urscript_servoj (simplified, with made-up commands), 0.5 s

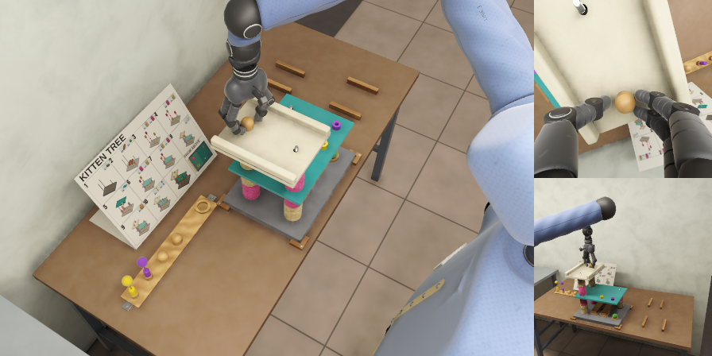R joints 109 36 -113 102 -75 12 83, 778 -206 377, 0 0 -100, 31 95 0, 37, tips 0 -31 177, 15 28 178, -15 29 178. Torso joints 794. Base. Camera 112 474 1501, 37 -42 -83, -76 -65 -1
servoj([1.8973, 0.6309, -1.9780, 1.7848, -1.3123, 0.2056, 1.4475])
rq_move(193)
set_thumb([0.000, -0.031, 0.177])
set_index([0.015, 0.028, 0.178])
set_middle([-0.015, 0.029, 0.178])
set_torso([0.794])
set_base([0.000, 0.000, 0.0000])

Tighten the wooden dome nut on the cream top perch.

servoj([1.9543, 0.6061, -2.0710, 1.7811, -1.2393, 0.2475, 0.5150])
rq_move(191)
set_base([0.000, 0.000, -0.0001])
